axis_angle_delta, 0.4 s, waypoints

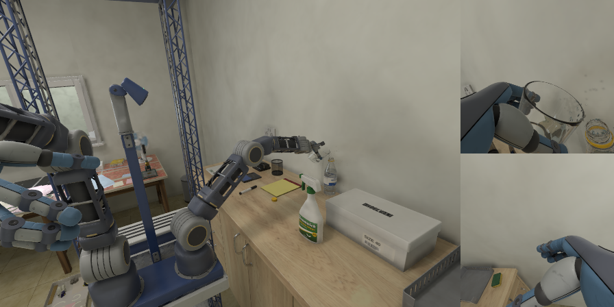R 627 -40 1456, 1 89 -45, 96 -13 -23, 81, tips 13 -10 103, 18 89 104, 3 90 105, -11 90 102. L 54 928 1144, 8 66 -75, 74 -54 -39, 70, tips 12 2 105, 18 -82 106, 3 -79 106, -11 -79 103. Camera 882 20 1540, -87 39 -30, 43 90 -9

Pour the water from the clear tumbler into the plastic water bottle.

right position: 0.0 0.0 0.0; rotation: 0.67 -0.74 0.06 0.1
left position: 0.1 0.0 0.0; rotation: 0.37 -0.92 -0.14 0.7; gripper: 5.4; thumb: 0.1 -3.7 -0.2; index: 0.0 1.6 0.2; middle: 0.0 1.1 -0.1; ring: 0.0 0.5 0.0
